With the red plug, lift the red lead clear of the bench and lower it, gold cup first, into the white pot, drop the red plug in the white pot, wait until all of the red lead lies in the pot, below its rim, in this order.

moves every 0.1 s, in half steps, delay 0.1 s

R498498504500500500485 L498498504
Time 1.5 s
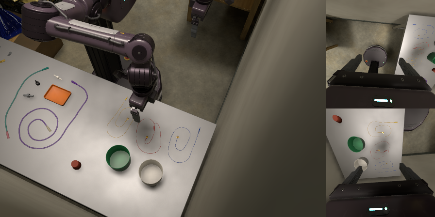C565 R484729356500600500540500591110e416651386 L535713436500600500459500409110e499635514

R500502504500496500500
R500508504500492500479e506496502
R502514506500486498500e508490506
R504520508500478498478e508486510
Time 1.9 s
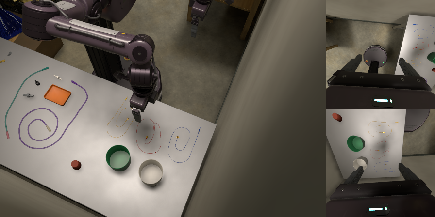C565 R485731357500600500535500594090e416650387 L535713437500600500459500409110e499635514

R504526508498472498500e510492504
R504532508498468498494
R504536510500464498500
R506536510500464498494
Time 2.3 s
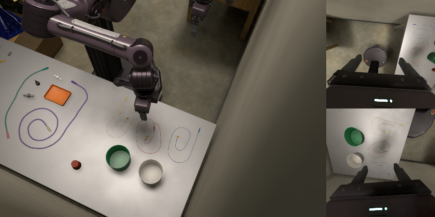C565 R486738358501600500511500599077e417650386 L535713437500600500459500409110e499635514

R506536508498464498500
R504536508498464498494
R504536510500464498500
R504536510500466496493
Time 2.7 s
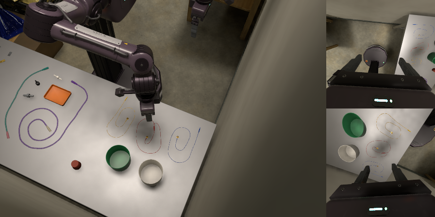C565 R487747360502600501483500599065e418652385 L535713437500600500459500409110e499635514

R504536508498466496500
R502536508498464498494
R504534508498464498500
R504534506498464498494
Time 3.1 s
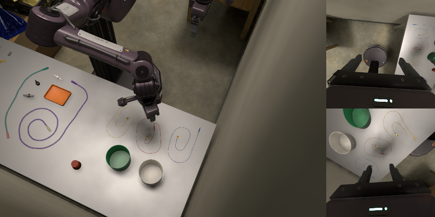C565 R489755361504600501457501590052e419654383 L535713436500600500459500409110e499635514

R502536506498464498500
R502536506498464498494
R502536506498466496500
R502536506498466496494
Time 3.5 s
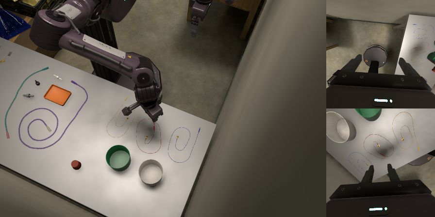C565 R489764362506600501434503575040e422656381 L535713437500600500459500409110e499635514

R502534506498464498500e524504496
R502536506496464498494
R502536506496464498500
R500534506498464498493
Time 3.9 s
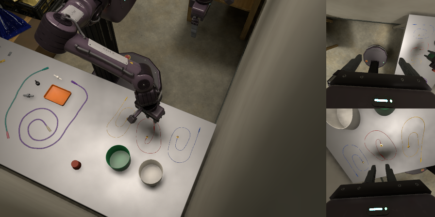C565 R490772362507600501416505554028e426657380 L535713437500600500459500409110e499635514

R500534504496464498500
R500536504496466496494
R500536504498466496500
R500536504498464498500
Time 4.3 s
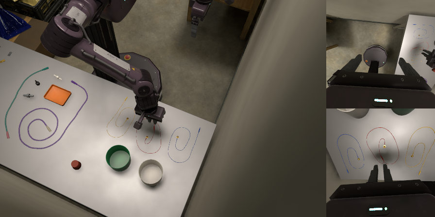C565 R490781363509600501405508529015e430660379 L535713437500600500459500409110e499635514

R500536502496464498500
R500534502496464496500
R500532502496468498500
R498528502496472498500
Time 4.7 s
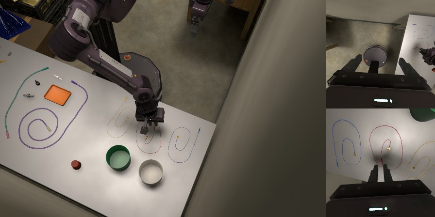C565 R491789363510600501400510503015e434663377 L535713437500600500459500409110e499635514

R498530504498480498500
R498536504498490498500
R500534502e526522492
R500526502
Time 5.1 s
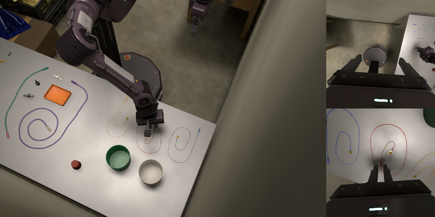C565 R491797363510599501401511493015e438666376 L535713437500600500459500409110e499635514

R500514502500500500500
R498504502
hold
hold
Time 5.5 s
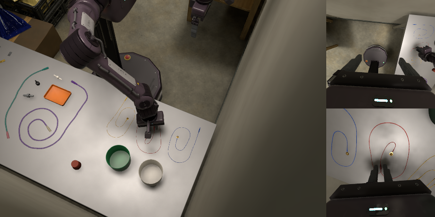C565 R491799363510599501401510493015e440668375 L535713437500600500459500409110e499635514

hold
hold
R498496504
hold
R498496504
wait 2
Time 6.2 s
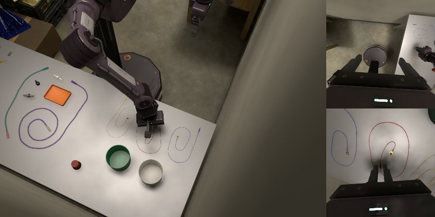C565 R491798363510599501401511493015e439668376 L535713437500600500459500409110e499635514

R500500502
R502506500
R502514498
R502516500
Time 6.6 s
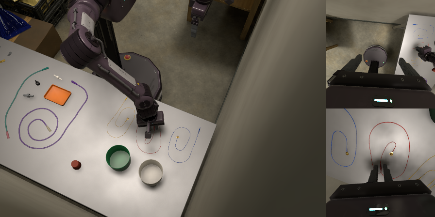C565 R491800363510599501401510493015e440668375 L535713437500600500459500409110e499635514

R500512502
R498506502498500500500
R498502502
hold
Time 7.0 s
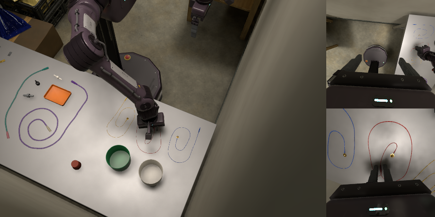C565 R491802363510599500401510493015e442670375 L535713437500600500459500409110e499635514

hold
R500500502500500500485 L500500502
hold
hold
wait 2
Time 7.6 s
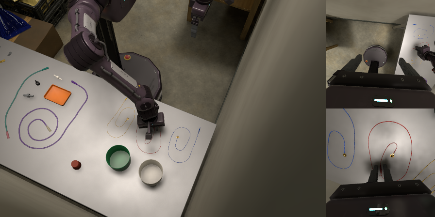C565 R491802363510600501401510493006e442670375 L535713437500600500459500409110e499635514

R502500502
hold
hold
R498482502
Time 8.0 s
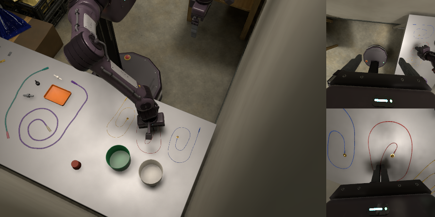C565 R491803363510599501401510492003e442670375 L535713437500600500459500409110e499635514

R498460500
R500436498498498500500
R500418498496498500500
R500406496492498500500
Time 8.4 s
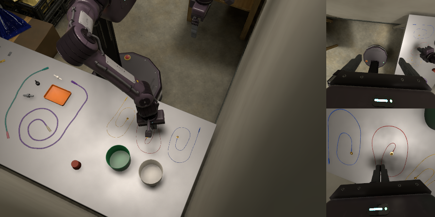C565 R491790362511599499401511492003e436662377 L535713436500600500459500409110e499635514

R498402494492498500500
R498400492492498500500e454460526
R498398492490498498500e448468526
R496400490488498496500e440478521
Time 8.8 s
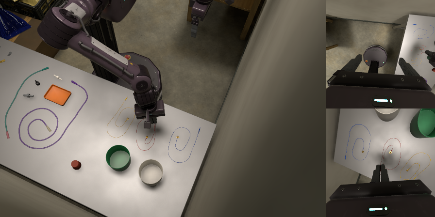C565 R491768360513599492401512489003e424653384 L536713436500600500459500409110e499635514

R494398490488498494500e444478526
R494398490488498492500e450476532
R494400490486498492500e446488526
R492400490484498490500e446494524
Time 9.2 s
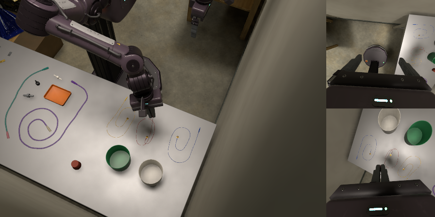C565 R490746357519597483402516486003e410648390 L535713437500600500459500409110e499635514

R492400488484498490500e446500522
R492398486484498488500e450506520
R492400488484498486500e454502526
R492398490482498486500e456506522
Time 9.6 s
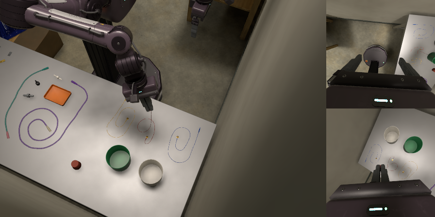C565 R489724353529592472405524482003e397649396 L535713436500600500459500409110e499635514

R492398490482498486500e458516514
R492400490482498484500
R492400490480498484500
R490398490480498484500e470518510
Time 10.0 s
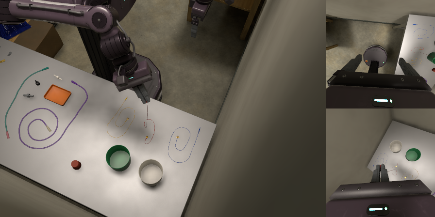C565 R487702351540583460408533477003e388651401 L535713436500600500459500409110e499635514

R490398492482498482500e472524502
R492398492482498482500
R492398494480498482500
R492398498480498482500
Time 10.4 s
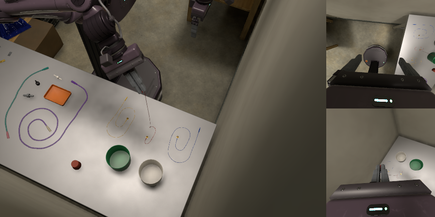C565 R485679348551570450414541470003e382654404 L535713436500600500459500409110e499635514

R492398498480498482500
R492398498480498482500e488510504
R492398498480498482500e494514492
R492398500480498482500
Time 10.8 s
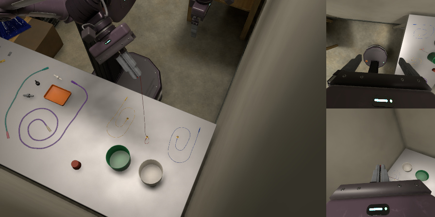C565 R484657347561554442421548462003e379656405 L535713437500600500459500409110e499635514

R494402500482500484500
R496418494484500486500
R500436486486500488500
R502448472486502490500
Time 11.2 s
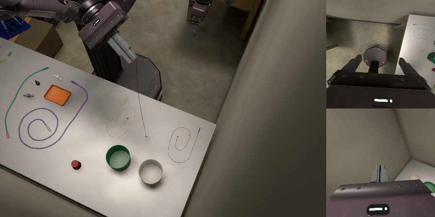C565 R483639345566540437426551456003e379654407 L535713437500600500459500409110e499635514

R502450462488504492500
R502454460488506492500e518494484
R502456462488506492500e520500474
R502458464488506494500e520496480
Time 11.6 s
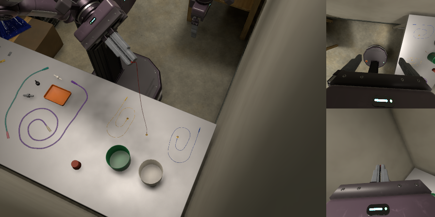C565 R484630337566531432428552454003e381653405 L535713436500600500459500409110e499635514

R502460464490506494500
R502464464490506494500
R502468462490506496500
R502470462492508496500
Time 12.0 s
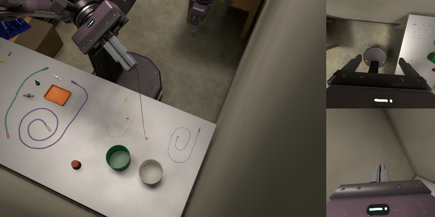C565 R485622326564523426428551454003e387650403 L535713437500600500459500409110e499635514

R502472462492508496500
R502474462492506496500
R502478462492506498500
R502480462492508498500
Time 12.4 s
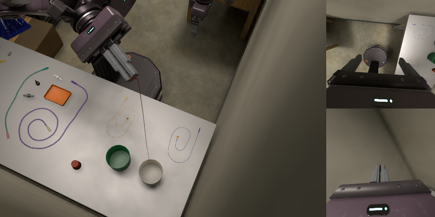C565 R486616317560518422426550455003e391647402 L535713436500600500459500409110e499635514

R502482464492508498500
R502484470494506498500
R502486478494506500500
R500492492
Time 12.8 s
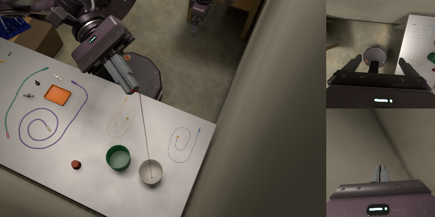C565 R487613309556513418425549456003e396645401 L536713436500600500459500409110e499635514

hold
hold
hold
hold
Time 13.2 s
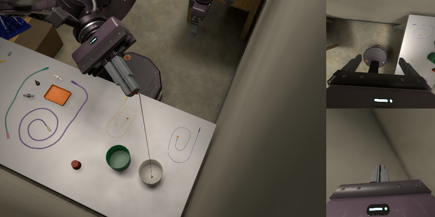C565 R487613309556513418424549456003e396645401 L535713437500600500459500409110e499635514

hold
hold
hold
hold
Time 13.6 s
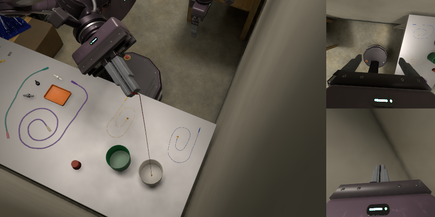C565 R487613309556513418424549456003e396645401 L536713436500600500459500409110e499635514

hold
hold
hold
hold
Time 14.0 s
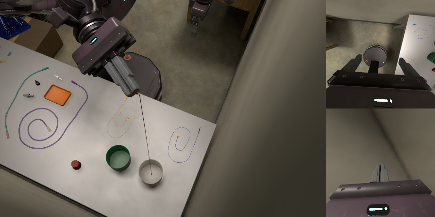C565 R487613309556513418424549456003e396645401 L535713436500600500459500409110e499635514

hold
hold
hold
hold
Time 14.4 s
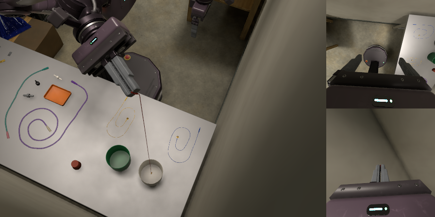C565 R487613309556513418424549456003e396645401 L535713436500600500459500409110e499635514

hold
hold
hold
hold
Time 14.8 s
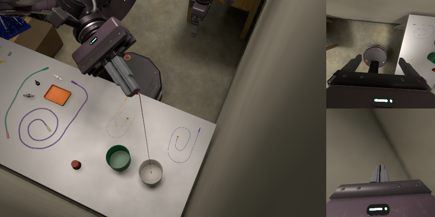C565 R487613309556513418424549456003e396645401 L535713436500600500459500409110e499635514

hold
hold
hold
hold
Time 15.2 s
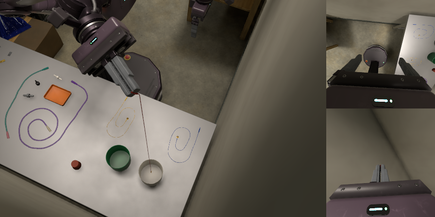C565 R487613309556513418424549456003e396645401 L535713436500600500459500409110e499635514

hold
hold
hold
hold
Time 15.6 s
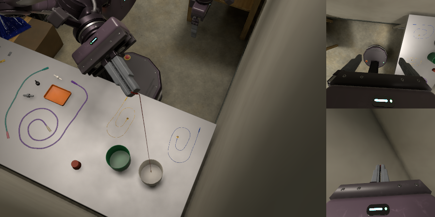C565 R487613309556513418424549456003e396645401 L535713436500600500459500409110e499635514

hold
hold
hold
hold
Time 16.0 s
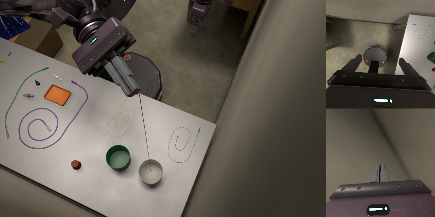C565 R487613309556513418424549456003e396645401 L535713436500600500459500409110e499635514

hold
hold
hold
hold
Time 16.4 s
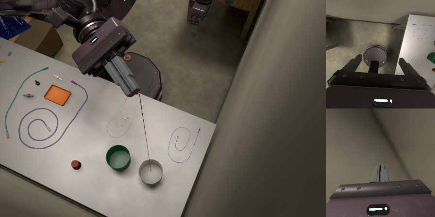C565 R487613309556513418424549456003e396645401 L535713436500600500459500409110e499635514

hold
hold
hold
hold
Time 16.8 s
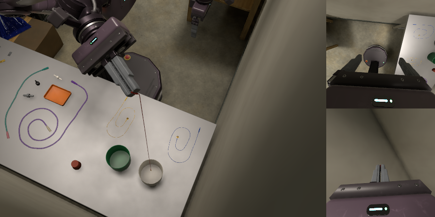C565 R487613309556513418424549456003e396645401 L535713436500600500459500409110e499635514

hold
hold
hold
hold
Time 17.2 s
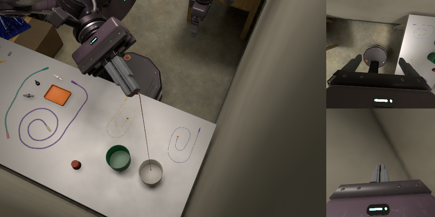C565 R487613309556513418424549456003e396645401 L535713436500600500459500409110e499635514

hold
hold
hold
hold
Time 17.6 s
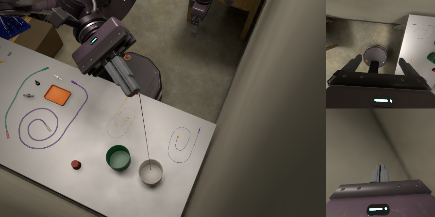C565 R487613309556513418424549456003e396645401 L535713436500600500459500409110e499635514

hold
hold
hold
hold
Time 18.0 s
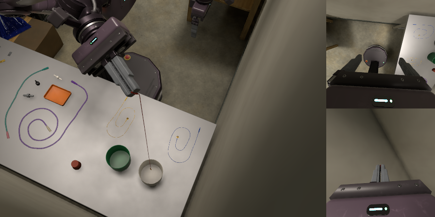C565 R487613309556513418424549456003e396645401 L535713436500600500459500409110e499635514

hold
hold
hold
hold
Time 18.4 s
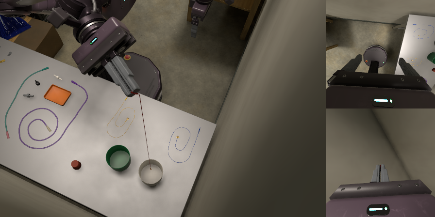C565 R487613309556513418424549456003e396645401 L535713436500600500459500409110e499635514

hold
hold
hold
hold
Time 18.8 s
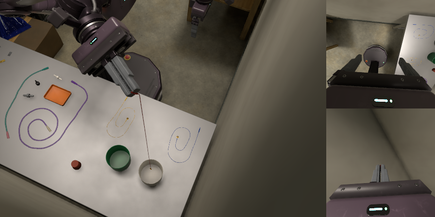C565 R487613309556513418424549456003e396645401 L535713436500600500459500409110e499635514

hold
hold
hold
hold
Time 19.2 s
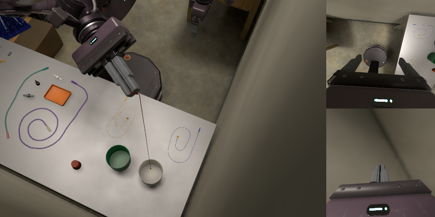C565 R487613309556513418424549456003e396645401 L535713436500600500459500409110e499635514

hold
hold
hold
hold
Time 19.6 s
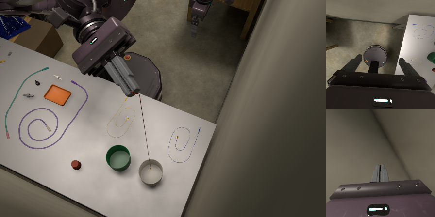C565 R487613309556513418424549456003e396645401 L535713436500600500459500409110e499635514

hold
hold
hold
hold
